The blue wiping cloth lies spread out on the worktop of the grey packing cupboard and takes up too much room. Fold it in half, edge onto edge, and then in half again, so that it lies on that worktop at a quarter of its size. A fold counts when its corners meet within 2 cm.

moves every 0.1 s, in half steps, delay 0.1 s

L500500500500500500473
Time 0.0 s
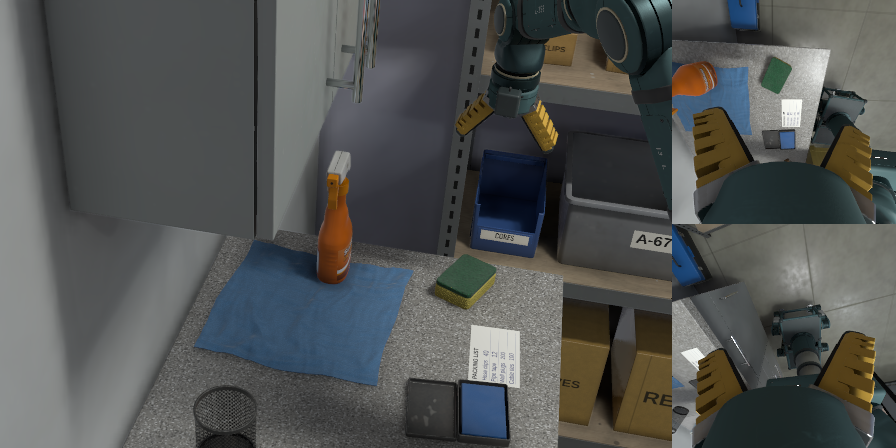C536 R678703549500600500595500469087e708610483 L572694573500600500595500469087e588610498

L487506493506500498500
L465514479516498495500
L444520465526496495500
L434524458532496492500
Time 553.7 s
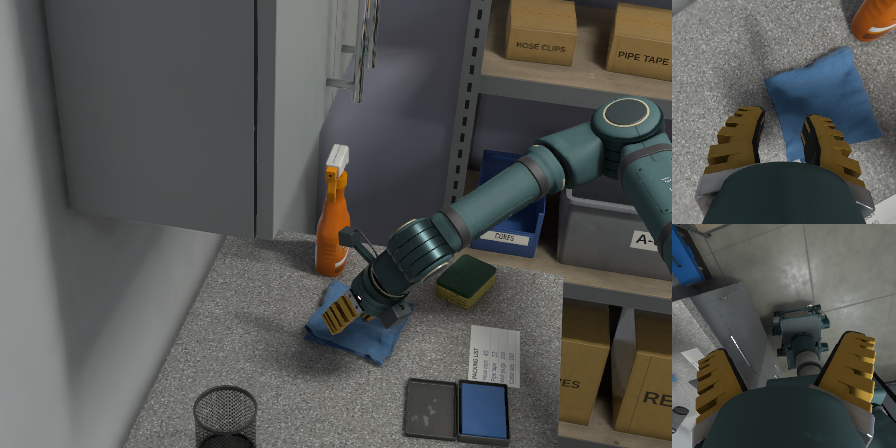C536 R678703549500600500595500469087e708610483 L517748533457585529573514567042e611679553

L517504492516468510500
L514504492516468510500
L517506492519468511500
L515504493517468512500
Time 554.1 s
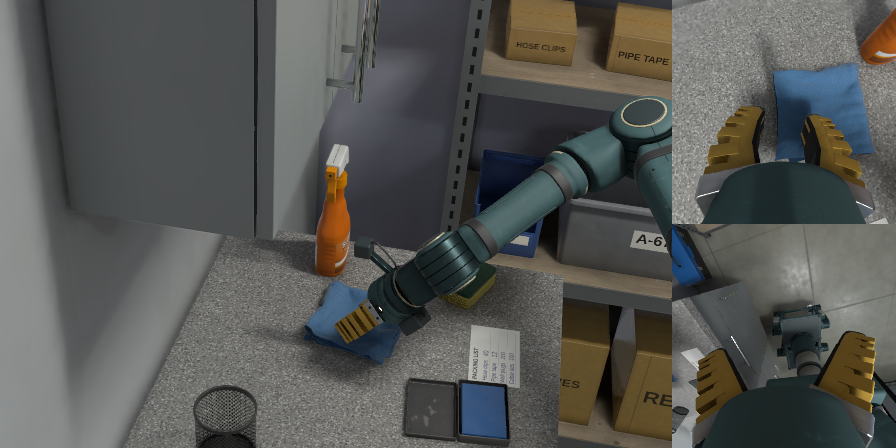C536 R678703549500600500595500469087e708610483 L521749532443578528554510584042e618679553

L517506492517468512500
L515506493516468510500
L513506494517468509500
L512504496516470510500e542522498
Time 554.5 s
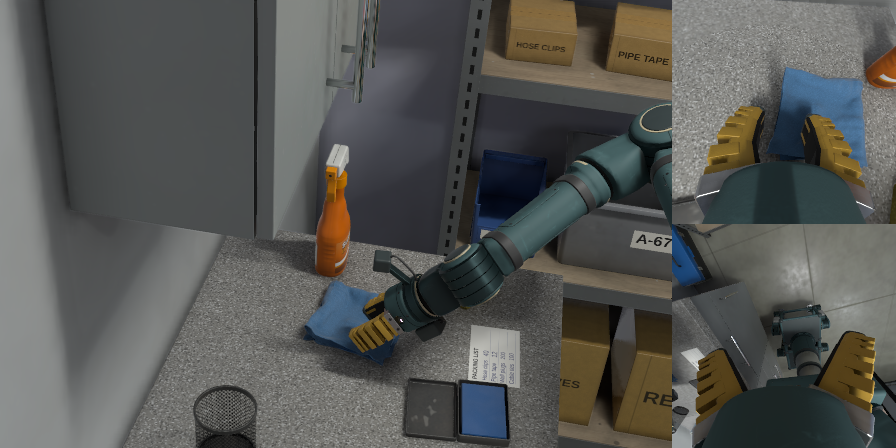C536 R678703549500600500595500469087e708610483 L524750530432569522533502594042e626681553

L508502497511480507500e537532499
L504502499e524530499
hold
L502502499
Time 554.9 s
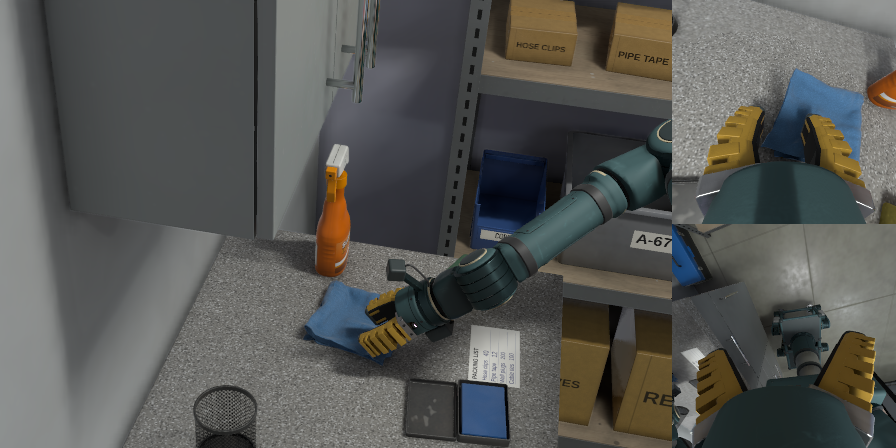C536 R678703549500600500595500469087e708610483 L526750530425564517519495598042e633686553

hold
hold
hold
hold
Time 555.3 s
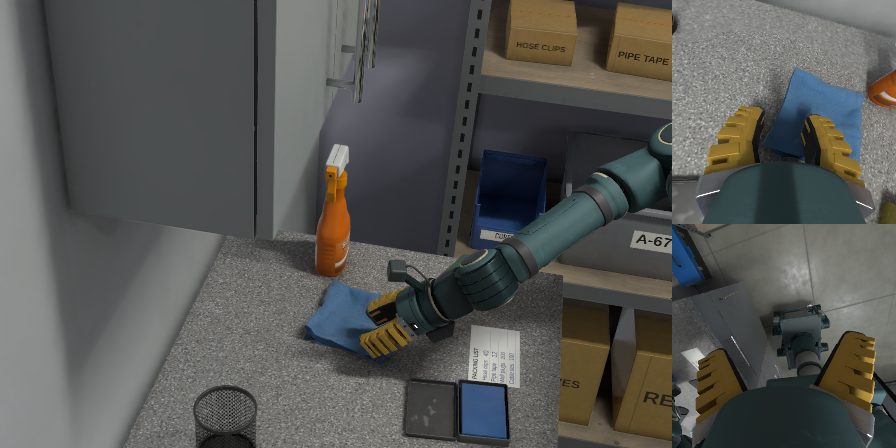C536 R678703549500600500595500469087e708610483 L526751529426565517519495598042e633687553

L501500504494504487485
L502502506490506472500
L502500506490508467500
L504502505491508466500
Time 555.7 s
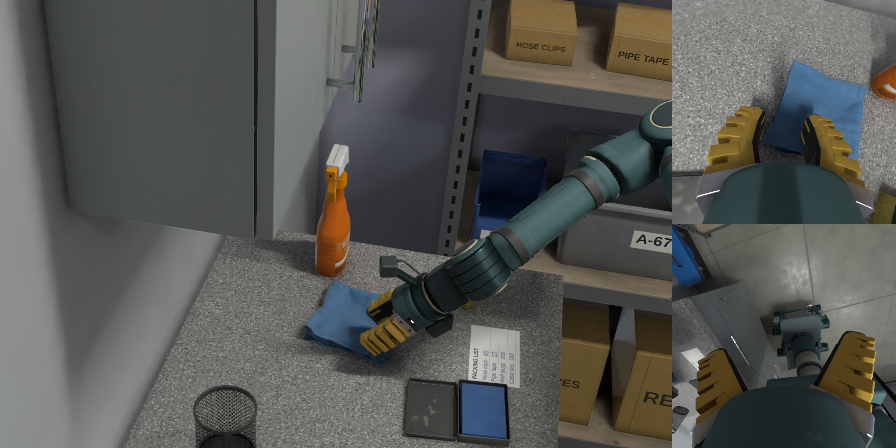C536 R678703549500600500595500469087e708610483 L526751530435574516521497598035e629679553

L506502508490508465500
L503502508489508463500
L502502506488508466500
L502502506488508466500
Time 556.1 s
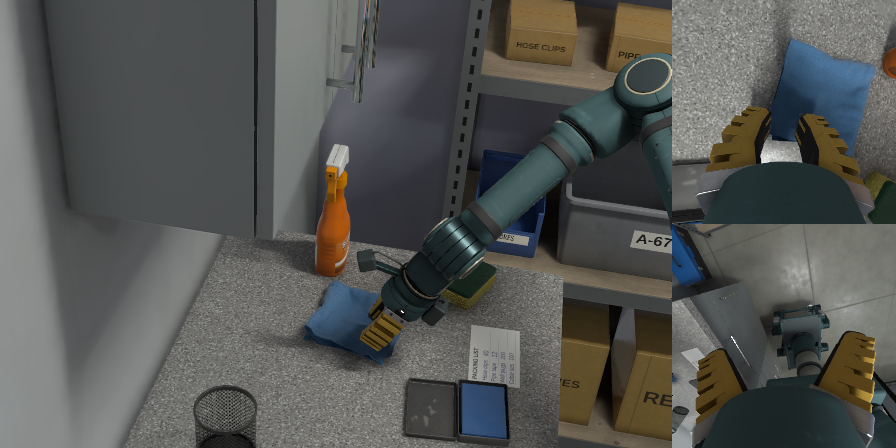C536 R678703549500600500595500469087e708610483 L527751532456589514527498596029e615661550

L503504508488508466500
L502506506490508465500
L501508504490508465500
L500508503488508466500
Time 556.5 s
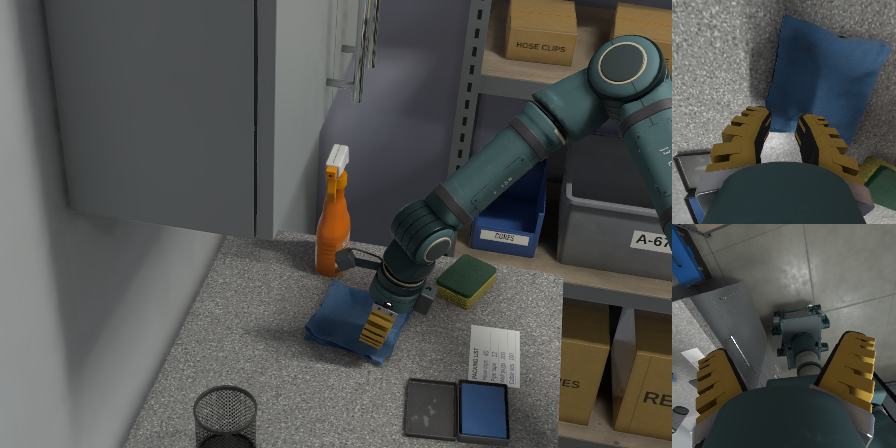C536 R678703549500600500595500469087e708610483 L527752533479597508531499595029e604653545

L501510504488508469500
L501514504490506472500
L501520502
L500526500498500494500
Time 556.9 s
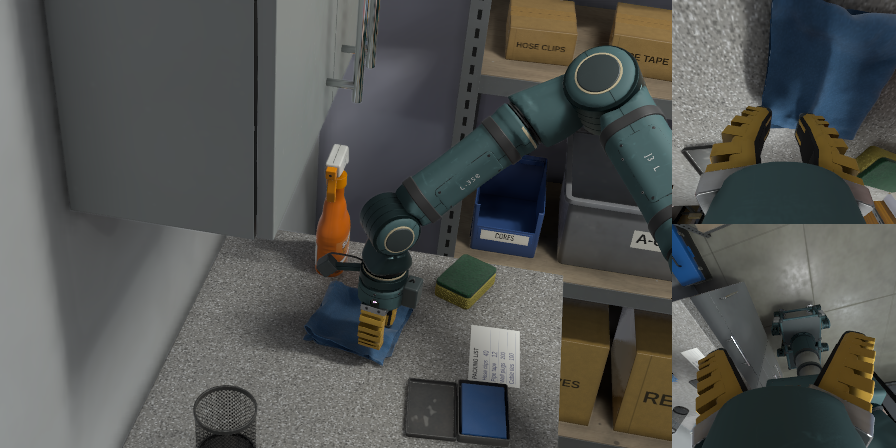C536 R678703549500600500595500469087e708610483 L527755534500600502536498593029e596657544

L500528500
L500526500
L500520500
L500514500
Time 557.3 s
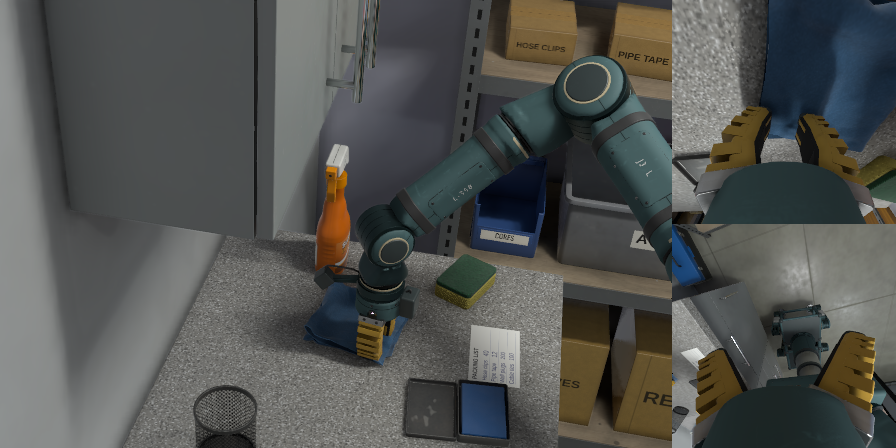C536 R678703549500600500595500469087e708610483 L527760534501600501535499594029e594661545

L500508500500502500497
hold
L501506502502500499506
L501506502502500499490
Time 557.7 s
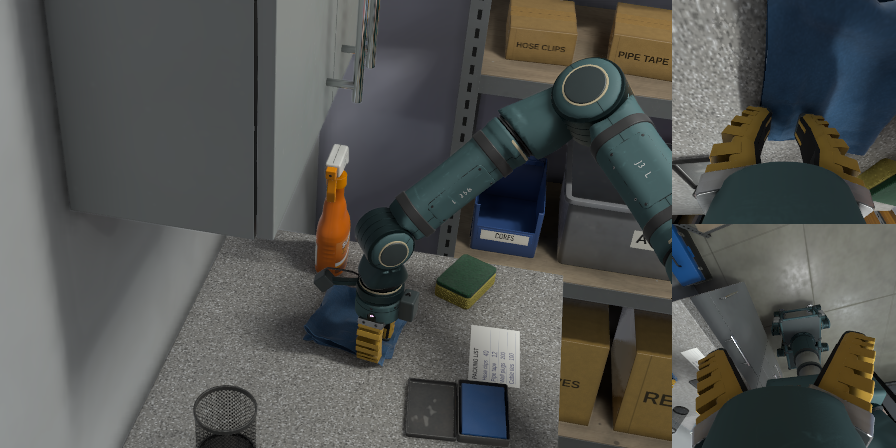C536 R678703549500600500595500469087e708610483 L527761534501600501536499593028e593661545

hold
L501506502500500500490
hold
hold
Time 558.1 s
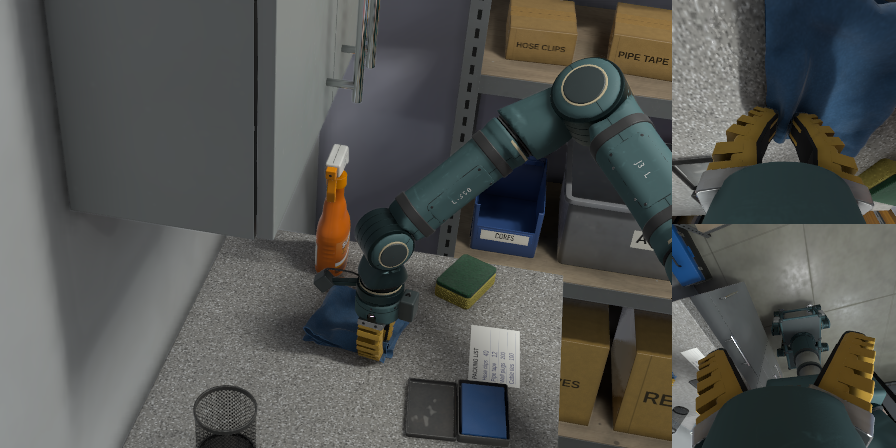C536 R678703549500600500595500469087e708610483 L527761534501600502536498593015e593661545

hold
L502504499500500500496
hold
hold
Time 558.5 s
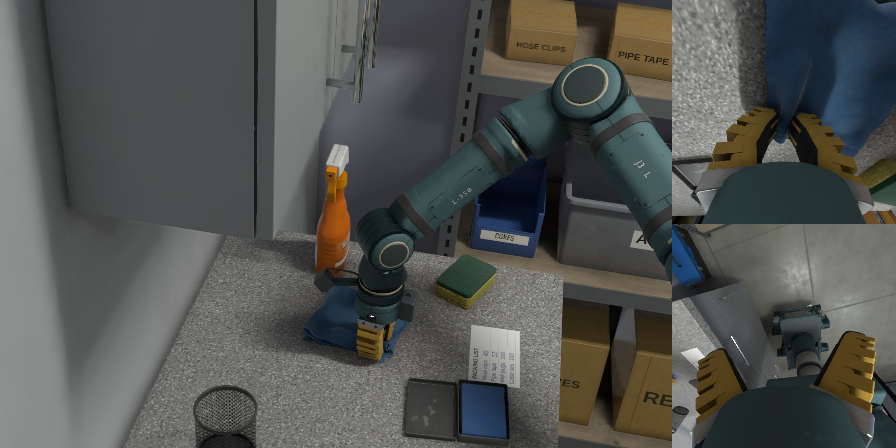C536 R678703549500600500595500469087e708610483 L527761534501600502536498593014e593661545

L500500500
L500496500
hold
hold
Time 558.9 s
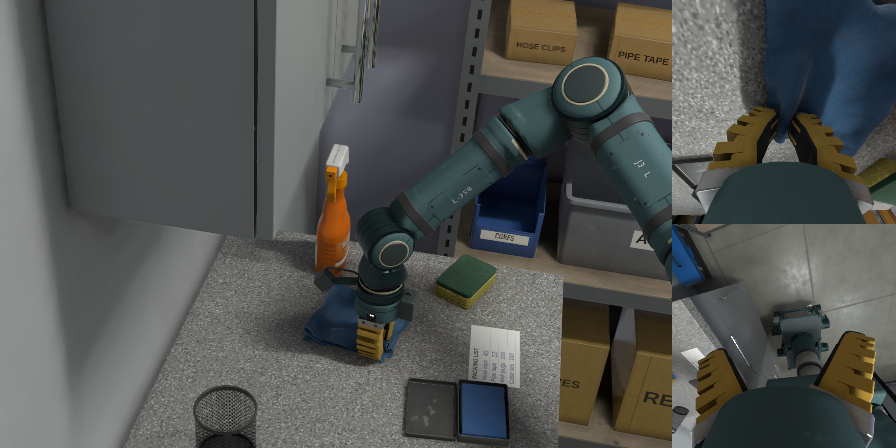C536 R678703549500600500595500469087e708610483 L527761534501600502536498593014e593661545

hold
L500498500500500500493
L500494500500500500493
L500494500500500500493
hold
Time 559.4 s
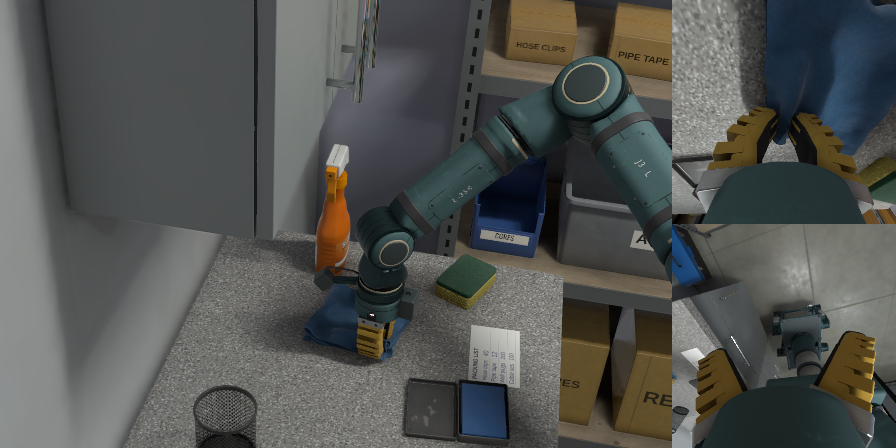C536 R678703549500600500595500469087e708610483 L527760534501600502535498593014e593660545

hold
hold
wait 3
L501494502
L501488502
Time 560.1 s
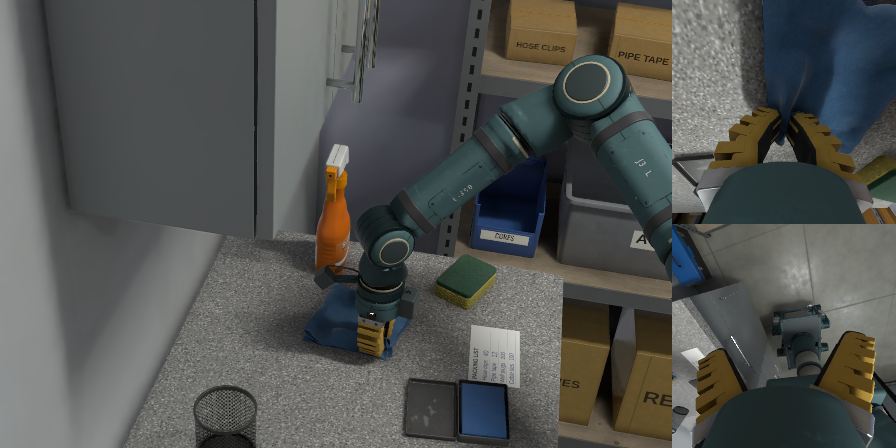C536 R678703549500600500595500469087e708610483 L527760534501600502536498593008e593660545

L501484502e508496501
L500486503
L500492503
hold
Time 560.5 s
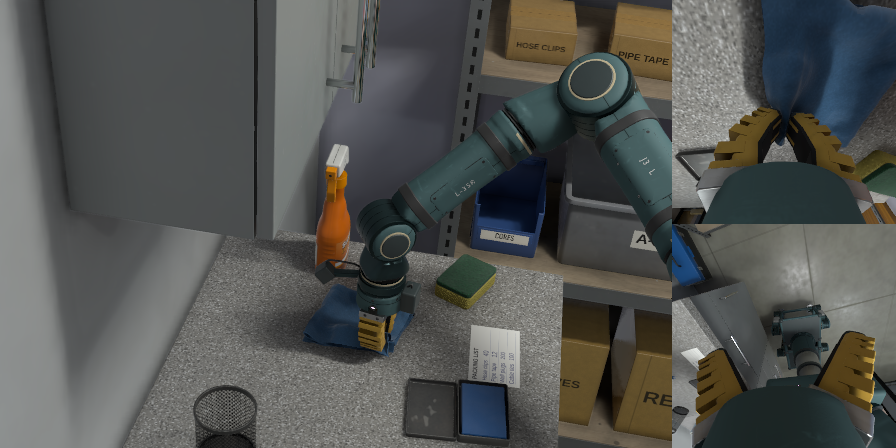C536 R678703549500600500595500469087e708610483 L528757534501600502536498593007e595659545

hold
hold
L500500500500500500505
hold
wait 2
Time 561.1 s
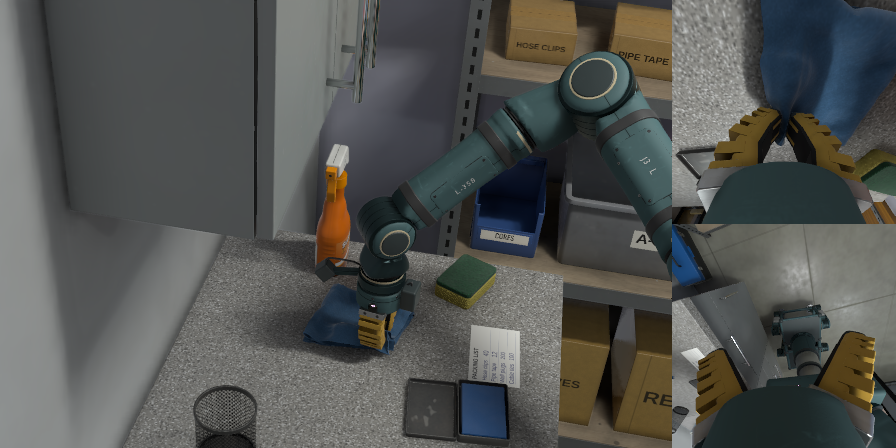C536 R678703549500600500595500469087e708610483 L527757534501600502536498593007e595659545

hold
L500500500500500500495
hold
hold
L507498492497514500512
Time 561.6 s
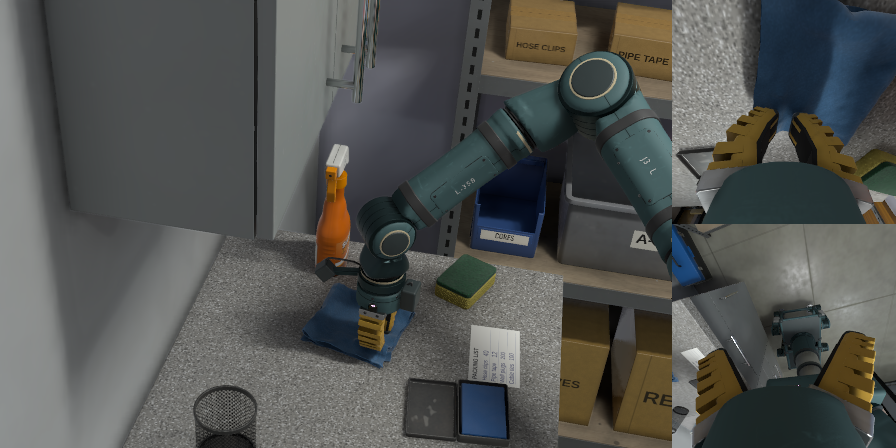C536 R678703549500600500595500469087e708610483 L527757534501600502536498593015e595659545

L513498484494528499500
L518496481494534499500
L519498482494532499500
L518502484493532501500
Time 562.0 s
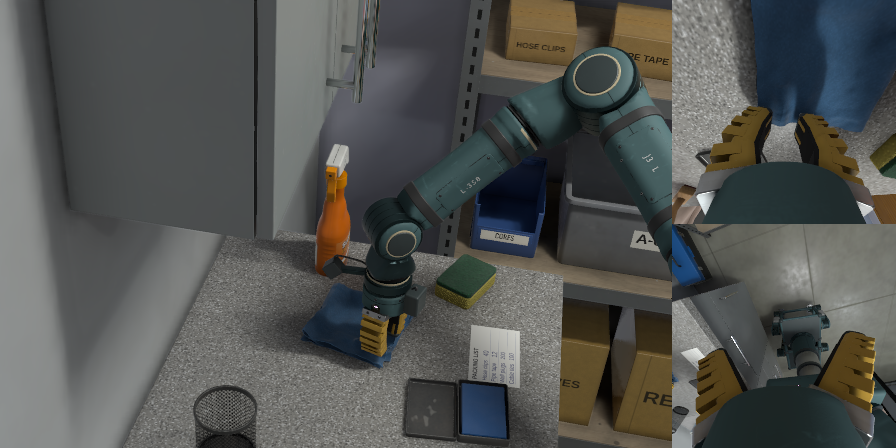C536 R678703549500600500595500469087e708610483 L530756531501600498552501585029e596657544

L513510484493528501500e512504506
L511520489497518500500
L507526492
L503524495
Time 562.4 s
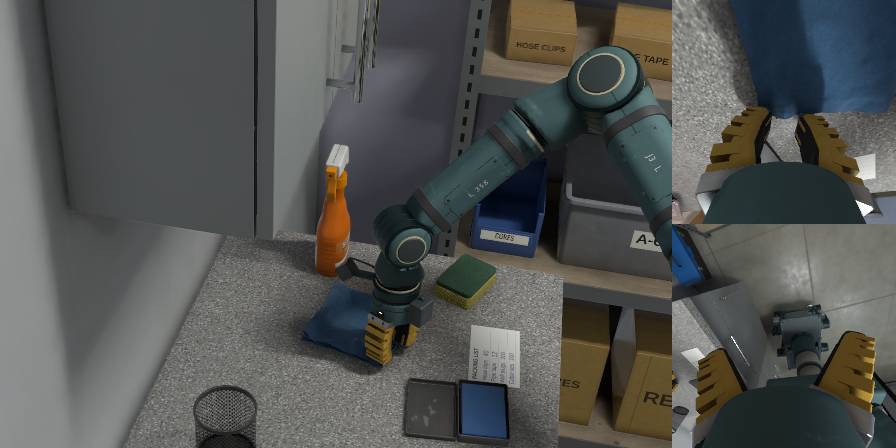C536 R678703549500600500595500469087e708610483 L533759529500600495566504575029e598657545

L502518499
L500510500500500500496
hold
hold
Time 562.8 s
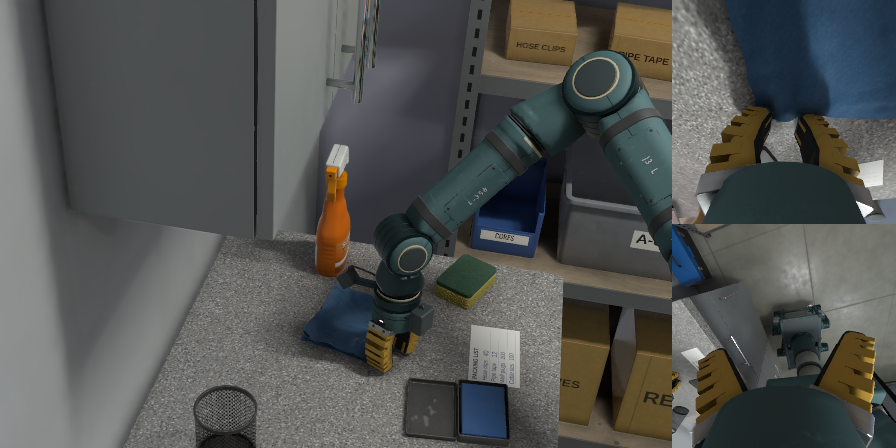C536 R678703549500600500595500469087e708610483 L533761528500600495566504575029e596659545

hold
hold
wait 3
L501506502500498497490
L504506502502492496500
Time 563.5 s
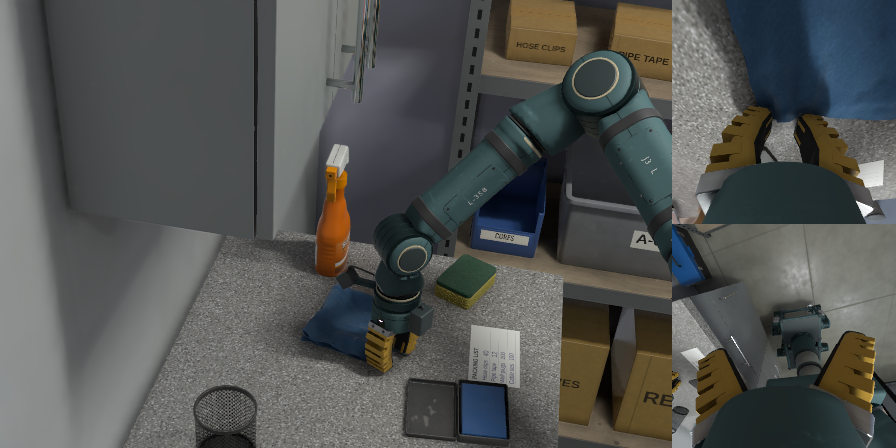C536 R678703549500600500595500469087e708610483 L533761528500600495566504575027e596659545

L506504501502486499500
L508504501500482500500
L508504501499480498495
L508504501499478498500
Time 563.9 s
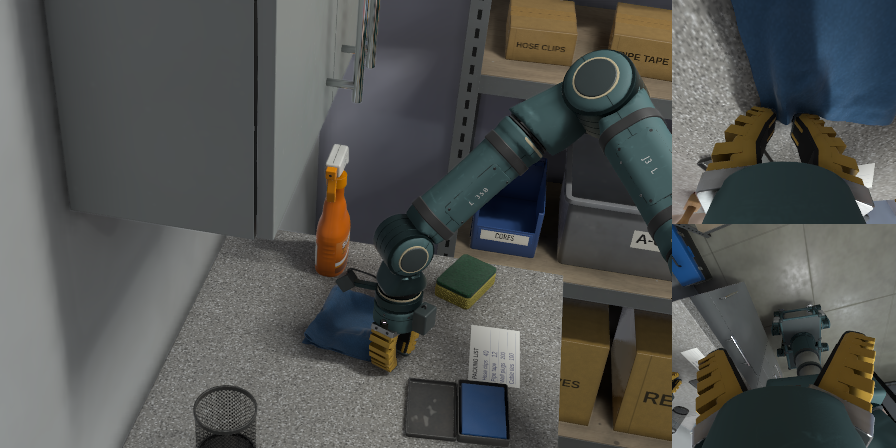C536 R678703549500600500595500469087e708610483 L534761528501600496558503582018e597658545

L506504501500480500500e507508505
L506504501500486500500
hold
hold
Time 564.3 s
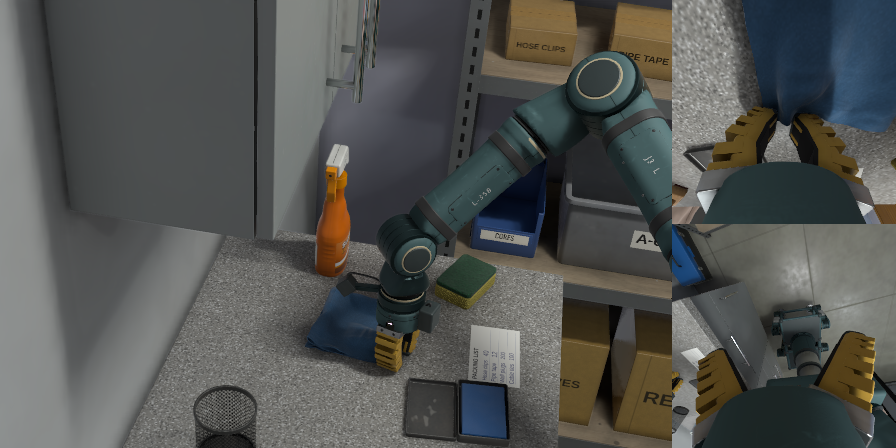C536 R678703549500600500595500469087e708610483 L535761528501600495548503588017e598659546

hold
L501504502500500497506
hold
hold
hold
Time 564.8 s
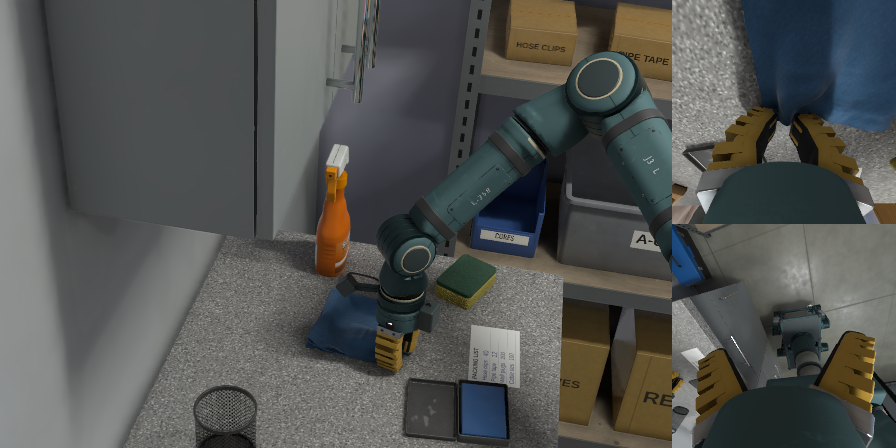C536 R678703549500600500595500469087e708610483 L535761528502600495548503588017e598659546

hold
L500504500
hold
L500504500500500500497
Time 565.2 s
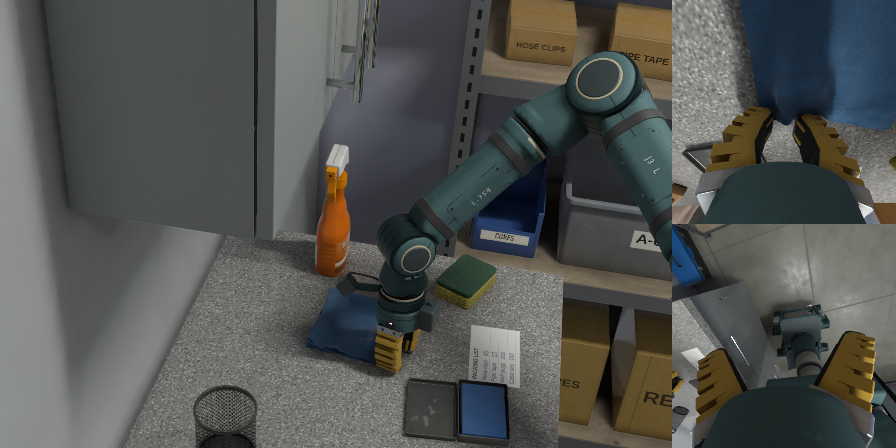C536 R678703549500600500595500469087e708610483 L535761529502600495548503588025e598659546

L500504500500500500497
hold
hold
hold
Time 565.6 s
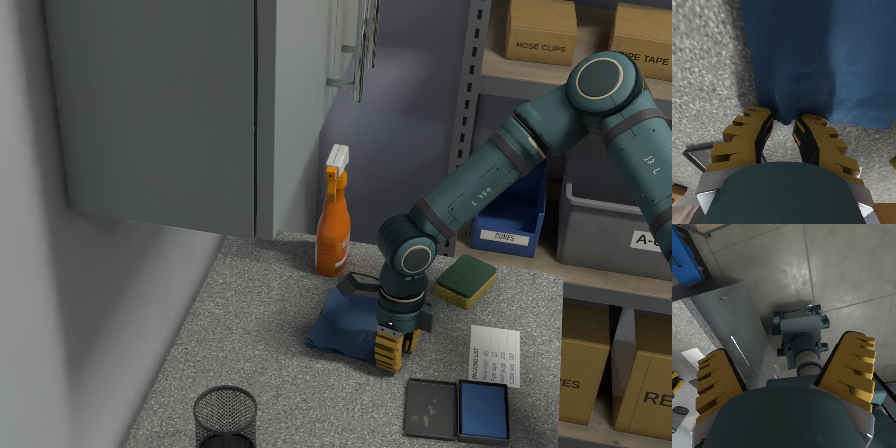C536 R678703549500600500595500469087e708610483 L535761528502600495548503588025e598659546

L497504500500506500500
L494504499502516499500
L492494499502520499500
L491474502503514500500
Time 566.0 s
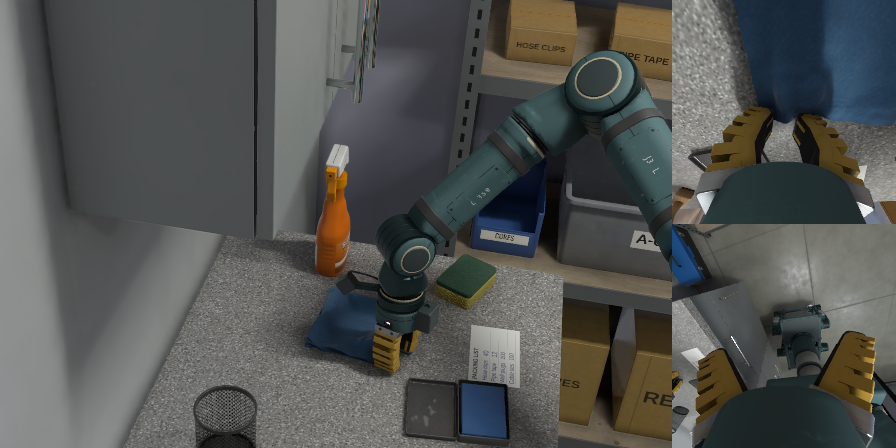C536 R678703549500600500595500469087e708610483 L535761528502600496554503584025e597659545

L494464502510514503500e502464486
L497472500518520506500
L498486497523524510506
L495492497524526511500
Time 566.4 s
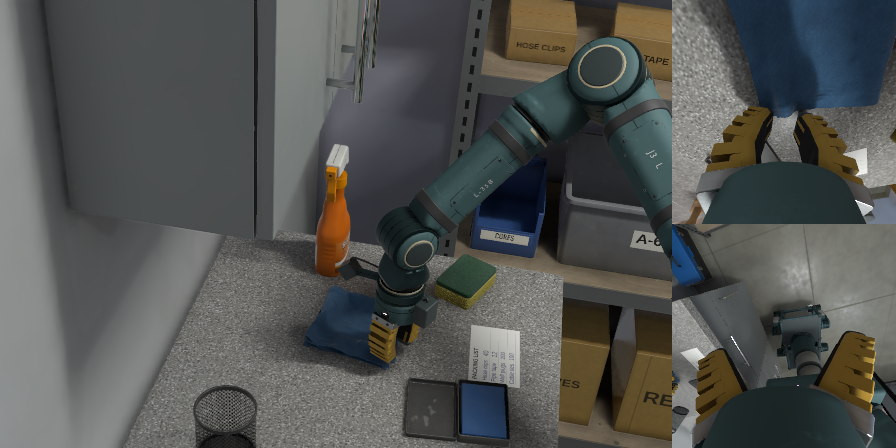C536 R678703549500600500595500469087e708610483 L534756528498600504564498576026e596653543

L496492498524528511500
L496492498524528511500
L496492498526528510500
L495494497525526509500
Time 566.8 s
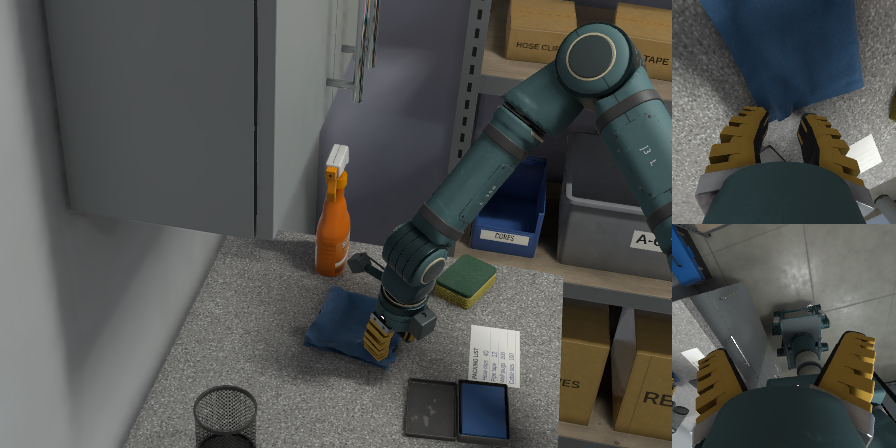C536 R678703549500600500595500469087e708610483 L533754528493597523578491561034e590644536

L493494498524528511500e470498485
L493496498524528511500
L493494498524528511500
L492494496526528510500
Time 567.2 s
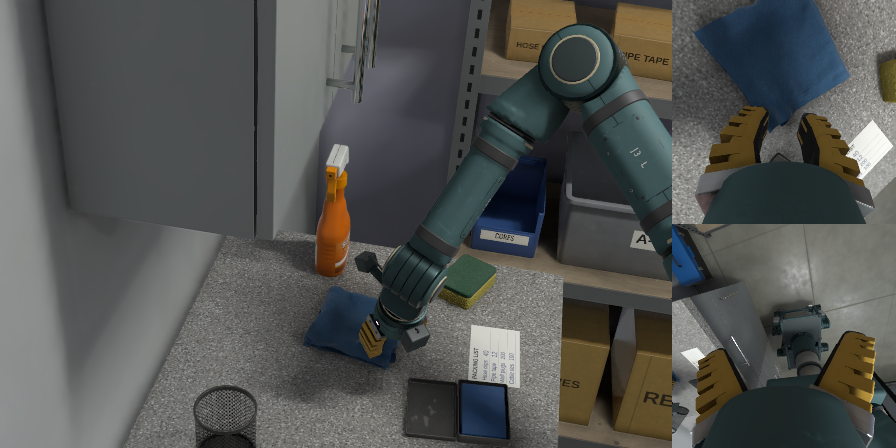C536 R678703549500600500595500469087e708610483 L531753527492591541589488543034e584643533

L492494496526528510500
L490496497526526510500
L492496499524526511500
L492496496524528511500
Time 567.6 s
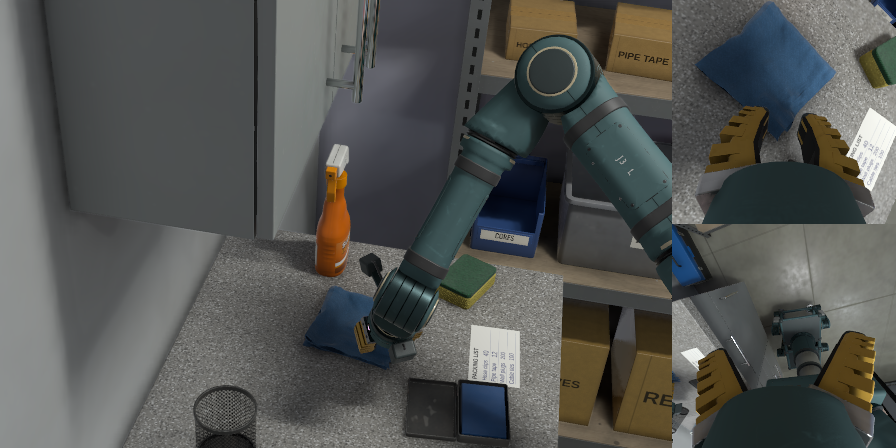C536 R678703549500600500595500469087e708610483 L530752527495582558597489523034e576646529

L492496496526528510500
L490498497526526510500
L493498498526526510500
L494498499524528511500
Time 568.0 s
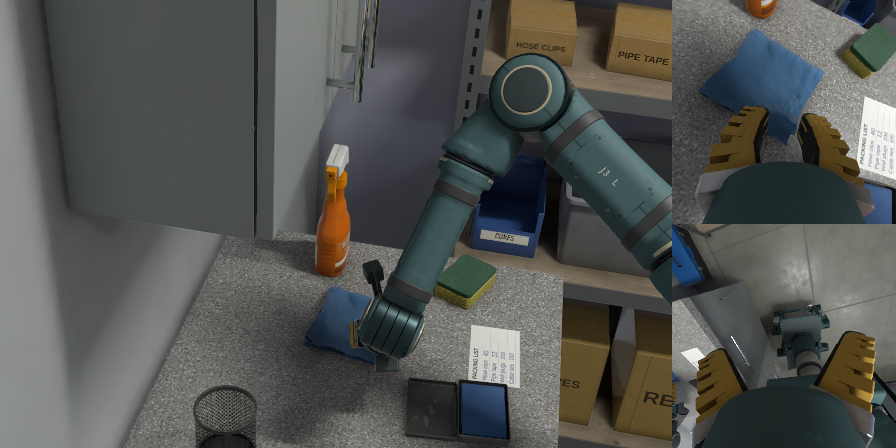C536 R678703549500600500595500469087e708610483 L528751526502570572600495502034e568651526

L497498500519522508500
L497498500
L497498500
L497498500500500500500
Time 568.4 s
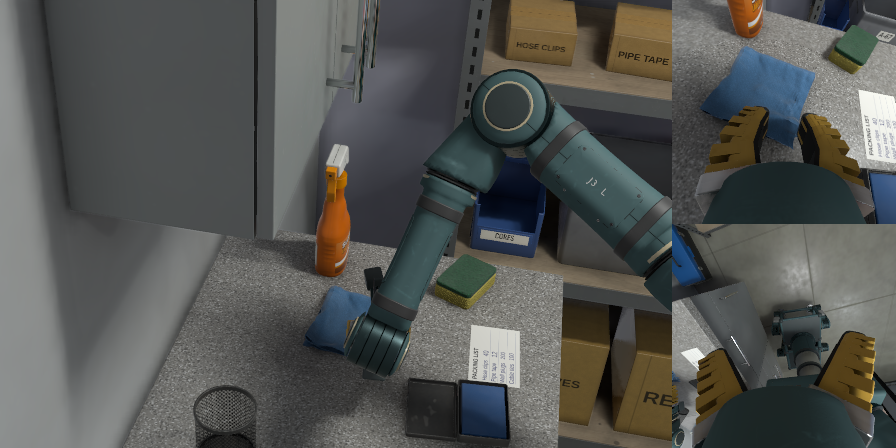C536 R678703549500600500595500469087e708610483 L527751526508562578599500490034e563655524

hold
hold
L500502503486502501500
L500504503471504505500e537486524
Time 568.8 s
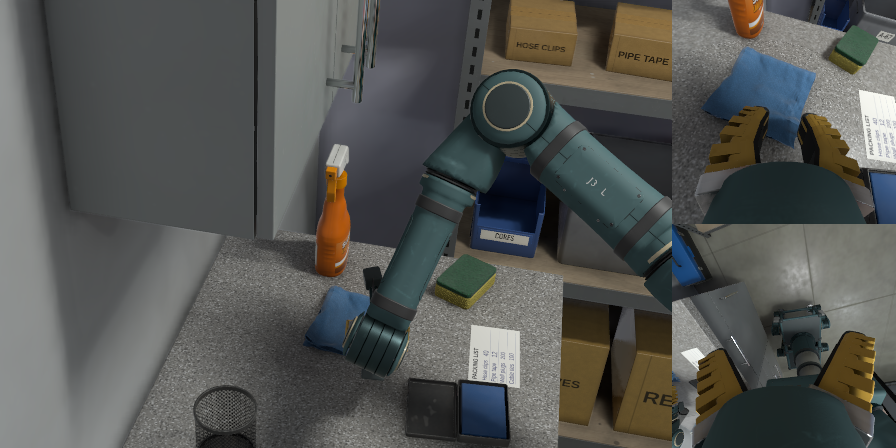C536 R678703549500600500595500469087e708610483 L527751526508562578599500490034e563655524

L501502504465506507500
L500502503464506506500
L498502504464504506500
L498504504464504506500
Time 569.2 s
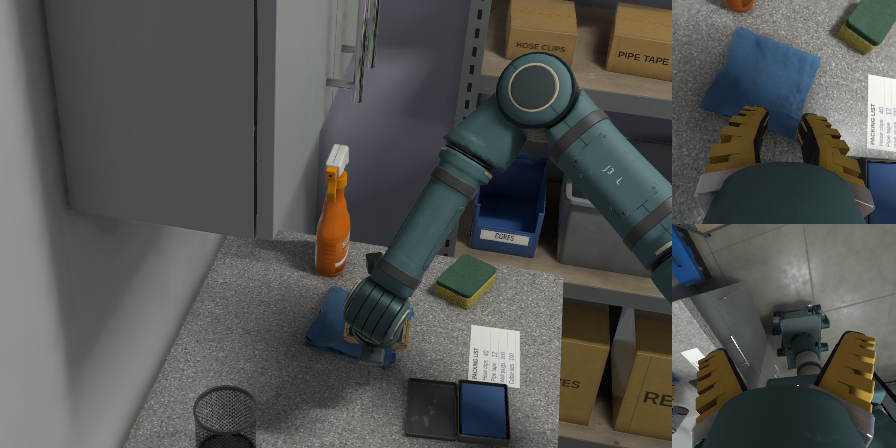C536 R678703549500600500595500469087e708610483 L527751527508580560599501486034e571652529

L501504504465506507500
L500504503465506507500e550504534
L500504503464506506500
L499504506464504506500
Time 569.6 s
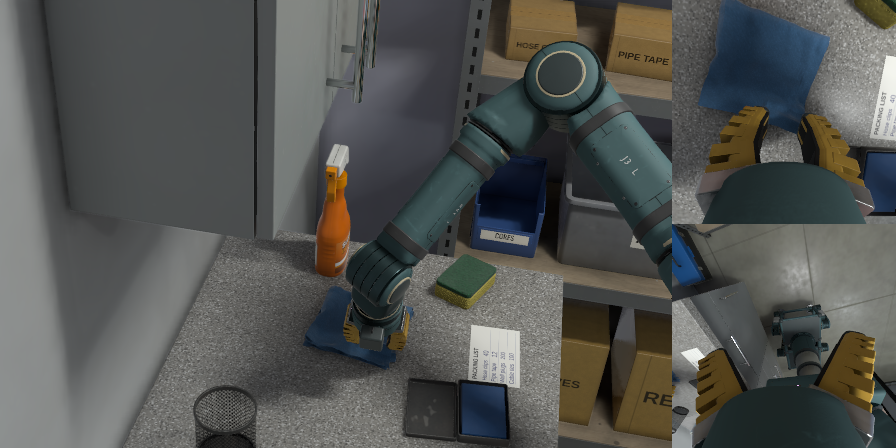C536 R678703549500600500595500469087e708610483 L527752527506593537598501481034e580651535

L499506506465504507500
L501504504465506507500
L501504502464506506500e549534533
L500502503467504506500
